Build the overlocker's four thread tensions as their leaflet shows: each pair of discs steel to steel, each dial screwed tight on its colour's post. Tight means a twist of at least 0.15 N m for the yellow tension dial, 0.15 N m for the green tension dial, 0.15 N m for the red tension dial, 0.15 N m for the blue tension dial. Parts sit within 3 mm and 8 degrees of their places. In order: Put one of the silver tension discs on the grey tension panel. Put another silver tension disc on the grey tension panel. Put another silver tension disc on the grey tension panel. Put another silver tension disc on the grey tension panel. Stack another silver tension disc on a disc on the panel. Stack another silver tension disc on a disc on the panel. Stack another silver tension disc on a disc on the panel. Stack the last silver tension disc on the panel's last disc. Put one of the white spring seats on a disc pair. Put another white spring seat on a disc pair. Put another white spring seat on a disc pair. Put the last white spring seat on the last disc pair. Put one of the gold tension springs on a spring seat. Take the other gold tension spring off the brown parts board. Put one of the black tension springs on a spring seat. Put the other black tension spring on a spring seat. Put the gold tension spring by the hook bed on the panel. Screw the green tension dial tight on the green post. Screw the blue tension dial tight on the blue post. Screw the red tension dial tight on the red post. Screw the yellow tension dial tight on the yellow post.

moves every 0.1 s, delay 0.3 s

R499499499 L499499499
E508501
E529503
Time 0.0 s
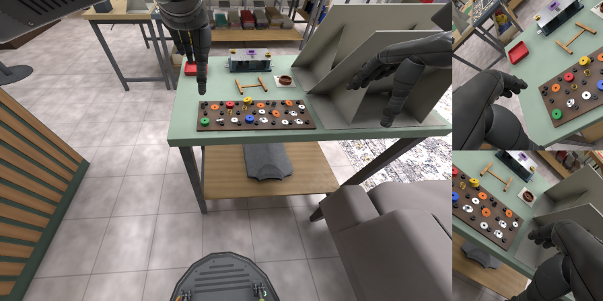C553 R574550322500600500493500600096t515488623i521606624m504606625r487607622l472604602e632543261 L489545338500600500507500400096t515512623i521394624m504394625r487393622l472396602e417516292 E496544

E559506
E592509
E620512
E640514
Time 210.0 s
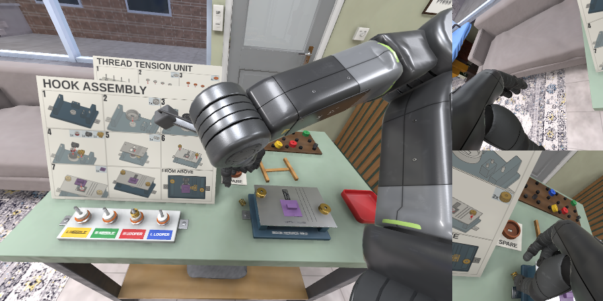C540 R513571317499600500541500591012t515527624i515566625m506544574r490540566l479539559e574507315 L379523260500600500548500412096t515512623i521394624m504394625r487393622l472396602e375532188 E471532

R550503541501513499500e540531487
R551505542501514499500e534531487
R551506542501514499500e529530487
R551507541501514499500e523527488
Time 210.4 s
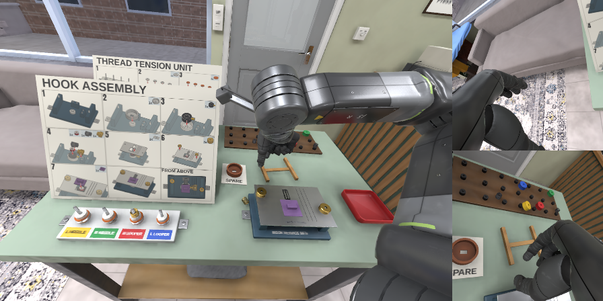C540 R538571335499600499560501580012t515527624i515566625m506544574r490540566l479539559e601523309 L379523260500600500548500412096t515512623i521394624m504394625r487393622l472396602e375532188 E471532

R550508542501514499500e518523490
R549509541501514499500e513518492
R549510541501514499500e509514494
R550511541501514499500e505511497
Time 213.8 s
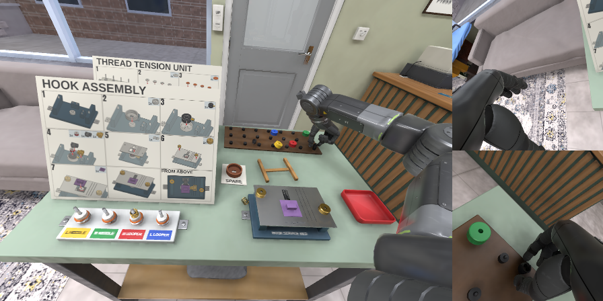C540 R601596386500600500598500519013t515527624i515566625m506544574r490540566l479539559e609542308 L379523260500600500548500412096t515512623i521394624m504394625r487393622l472396602e375532187 E471532

Rt500506500i500495500
Ri500495500
Rt500504499i500496499r500500499
Rm500500498r500500498l500500498
R499495499m500500497r500500497
R498490498m500500497l500500497
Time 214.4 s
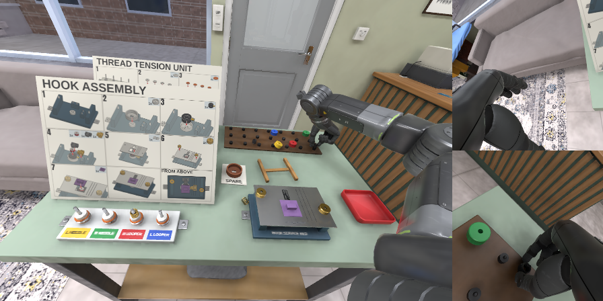C540 R601596386500600500598500519006t515532625i515563626m506543574r490540566l479539559e609542308 L379523260500600500548500412096t515512623i521394624m504394625r487393622l472396602e375532187 E471532

R494483494500496500500t500502500i500498500m500500497r500501498
R487479489500492500500r500501498
R476477480500490500500
R466478473500489500500t500503499i500497499
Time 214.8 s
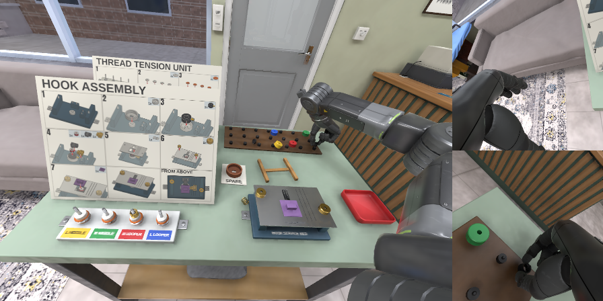C540 R600592385500600500598500522005t515533624i515561625m507544571r490540563l479539556e610541307 L379523260500600500548500412096t515512623i521394624m504394625r487393622l472396602e375532187 E471532

R458479466500488500500
R452479462500488500500
R450480461500488500500
R449481461499488500500
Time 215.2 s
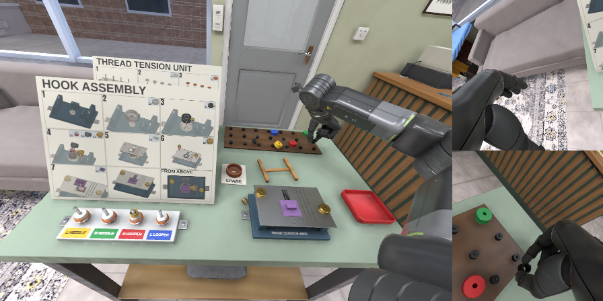C540 R589585376500600500594500535004t515533624i516561625m507544569r490541562l479539556e612542305 L379523260500600500548500412096t515512623i521394624m504394625r487393622l472396602e375532187 E471532

R449482461499488500500e489478506
R449482461499488501500e485468506
R449483461499488501500e480467508
R448484460499488500500e475468511
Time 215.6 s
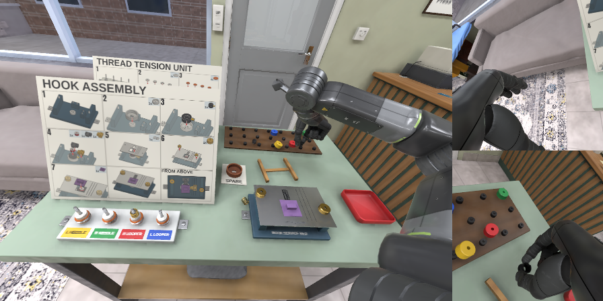C540 R567576360501600501586499551004t515533624i516560625m507544569r490541562l479539556e612540305 L379523260500600500548500412096t515512623i521394624m504394625r487393622l472396602e375532187 E471532

R448485461499488500500e469468512
R447486462499488501500e464468512
R446488463498488501500e459463509
R445489464498488501500e453457503
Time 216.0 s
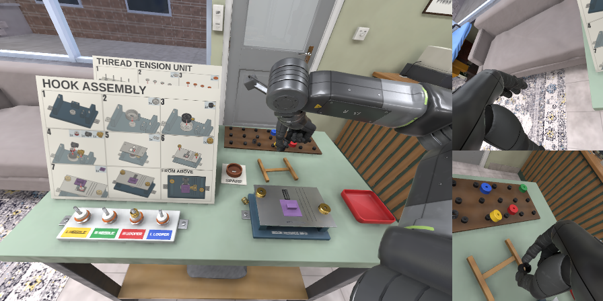C540 R543569342501600501574498567004t515533624i516560625m507544569r490541562l479539556e601523310 L379523260500600500548500412096t515512623i521394624m504394625r487393622l472396602e375532188 E471532

R444490465499488501500e449461501
R443492465499488500500e444468501
R442495468499488500500e442476501
R441498470499488501500e440481499
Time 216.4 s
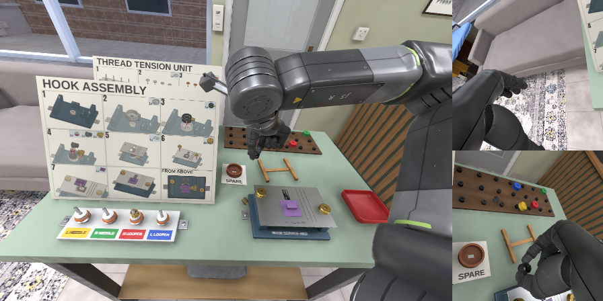C540 R523565329500600501563499578004t515533624i516560625m507544569r490541562l479539556e587511312 L379523260500600500548500412096t515512623i521394624m504394625r487393622l472396602e375532188 E471532

R439502472499488501500e439487498
R438504475499488501500e439492496
R438508478499488501500e440498495
R438511480499488502500e442503493
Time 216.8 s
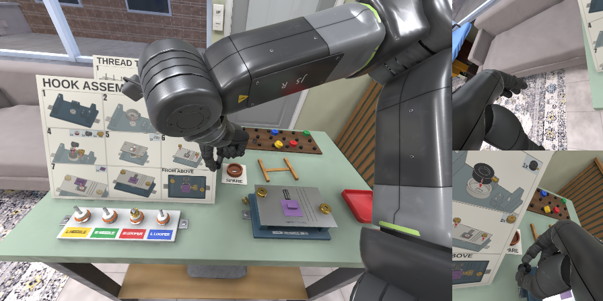C540 R495563314501600501546499589004t515533624i516560625m507544569r490541562l479539556e556498312 L379523260500600500548500412096t515512623i521394624m504394625r487393622l472396602e376532188 E471532

R439514482500488501500
R439517484500487501500
R442518486499487501500
R449518489499488501500e458521495
